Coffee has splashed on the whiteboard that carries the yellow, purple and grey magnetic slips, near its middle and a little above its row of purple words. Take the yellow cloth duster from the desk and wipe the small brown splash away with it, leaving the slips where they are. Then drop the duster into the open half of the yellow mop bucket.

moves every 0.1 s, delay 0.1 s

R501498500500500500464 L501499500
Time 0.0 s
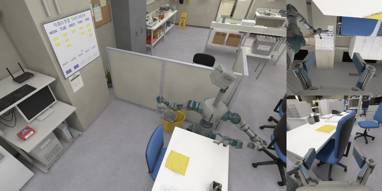C541 R552829547504517401400504497096e609872613 L677830464409510540460503408096e801849457

R503500503500501499500 L500498500498501500500
R505503506500503498500 L497498499496502500500
R510508513499506496500 L494497497493504500500
R516514520499509492500 L490496495489506500500
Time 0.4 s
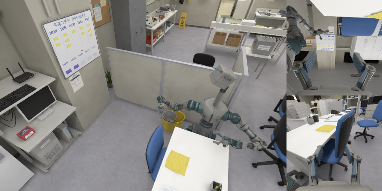C541 R554832550500516401400507501060e614874614 L675830463410513542457497410096e798850455

R520519526499512490500 L487496494486508500500
R521521528499513489500 L486496494485509499500
R522522529498513488500 L486495494485508499500
R523522530498513488500 L486495493485508499500
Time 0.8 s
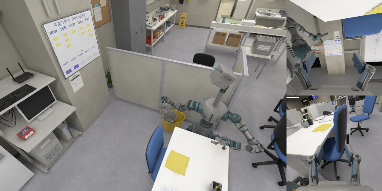C541 R563841561483515403405524520060e636879615 L668828461416524550446480418096e785851446

R523522530499513488500 L486496493485508500500
R522523530499514488500 L486496493485509500500
R522523530499514488500 L485495493485508499500
R522523530499513488500 L485495493485508499500
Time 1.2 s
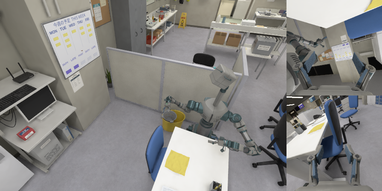C541 R572852574466518408417541539060e659879611 L662827457424536554436463433096e772848438

R522523530499513488500e541496486 L485495493485508500500
R522523530499513488500 L485496493485508500500
R522523530499513488500 L485496493485508499500
R522523531499514488500 L485496493485508499500
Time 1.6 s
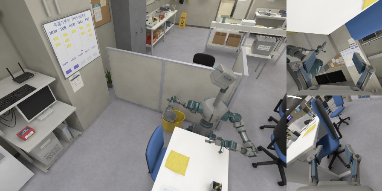C541 R581862587452524416435555553060e676876605 L655826454431549554428451451096e759842432

R522523531499514488500 L485496493485508499500
R522523530499513488500 L485497493485508500500
R522523530499513488500e515503478 L484498493484508500500
R522523530499514488500e498520466 L483498493484508499500
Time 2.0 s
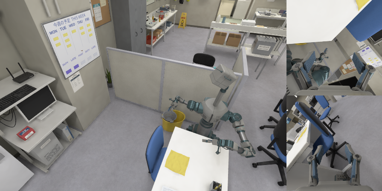C541 R591872600440532426458566563060e688874598 L648825451438561550422443473096e748836429

R522524530498514488500e489525464 L483498492485508499500
R521524530498514488500e488519472 L483499492485508500500
R521524530499514488500e491513480 L483500493485509500500
R522524530499513488500e494509486 L482501493485508499500
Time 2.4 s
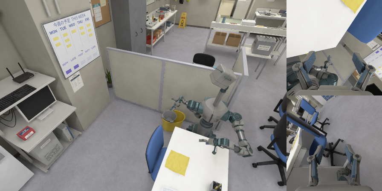C541 R601883613432542439484572567060e684882586 L640826447445572543420441497096e738829428

R522524530499513488500e496506490 L482501491485508499500
R522524530499514488500e497504493 L482501491484508500500
R522524530499514487500e499502496 L482503492484508500500
R522524530499514487500e500500499 L481504491485508500500
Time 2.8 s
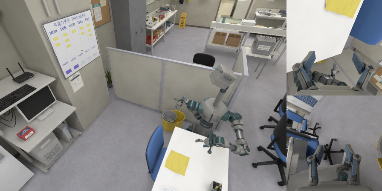C541 R611894626430553453512574566060e683883583 L632827443451581532420444521096e728823428

R521523530499514488500e500499501 L480504491485508500500
R522523530499514488500e501498502 L480505491485508500500
R522524531499514487500e502498504 L479507490485508500500
R522524531500514487500e503497506 L479508490484508500500
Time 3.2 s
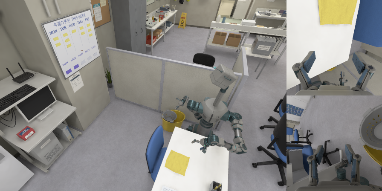C541 R620905639432565466538571559060e684882584 L623830438455587519424451543096e720818430

R522524529500513488500e503497506 L479509490484508500500
R522525529499514488500e502496506 L478509489485508500500
R521526529499514487500e500497507 L477511489485508500500
R520527528499514487500e499498507 L476512489484509500500
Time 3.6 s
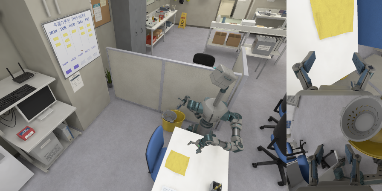C541 R630916651439576478561563547060e684881588 L613835434458591505430464562096e711814433

R520529526499514488500e498499507 L476513489484509500500
R519530524500514488500e496500507 L476513489485508500500
R517534522500514487500e494501506 L477512489485508501500
R514538519499514487500e491503505 L477512488485508501500
